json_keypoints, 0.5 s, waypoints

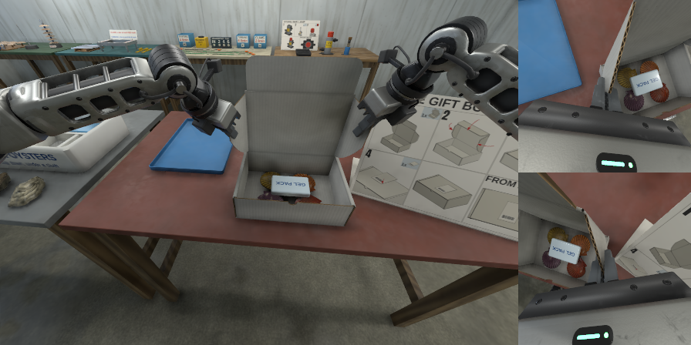R 554 -219 202, 38 18 -91, 46 -89 2, 3. L 552 102 185, 51 -28 -81, -51 -86 -2, 2. Base. Head 3 42. Camera 123 5 441, 74 4 -67, 6 -100 0
{"right": {"points": [507.8, -241.0, 310.6, 548.7, -209.4, 201.7, 559.2, -229.3, 202.1]}, "left": {"points": [490.9, 135.9, 282.8, 546.3, 92.6, 184.9, 557.7, 111.8, 185.4]}, "base": [0.0, 0.0, 0.000], "head": [0.059, 0.738]}

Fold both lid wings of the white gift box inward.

{"right": {"points": [490.8, -206.2, 306.5, 543.8, -191.1, 199.5, 546.2, -210.9, 199.7]}, "left": {"points": [468.6, 90.8, 276.8, 539.1, 70.1, 181.4, 542.4, 89.9, 181.7]}, "base": [0.2, 0.0, 0.000]}
